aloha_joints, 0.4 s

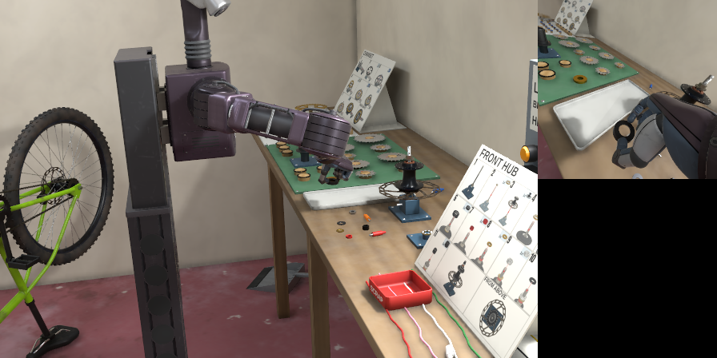R joints 83 52 -108 138 35 -49 91, 374 -28 94, -14 35 -93, 93 38 0, 17, tips 14 19 91, 14 59 92, 5 38 54, -8 35 48, -18 35 43. Torso joints 662. Base. Camera -22 -1746 673, 12 94 -30, 99 -15 -6
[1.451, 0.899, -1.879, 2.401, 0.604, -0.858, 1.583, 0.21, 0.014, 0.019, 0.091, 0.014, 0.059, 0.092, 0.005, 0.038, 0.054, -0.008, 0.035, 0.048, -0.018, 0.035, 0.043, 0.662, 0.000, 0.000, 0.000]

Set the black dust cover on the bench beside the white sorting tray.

[1.197, 0.857, -1.915, 2.289, 0.294, -0.812, 1.652, 0.03, 0.014, 0.021, 0.089, 0.015, 0.054, 0.090, 0.005, 0.038, 0.054, -0.008, 0.034, 0.049, -0.018, 0.035, 0.043, 0.663, 0.000, 0.000, 0.000]
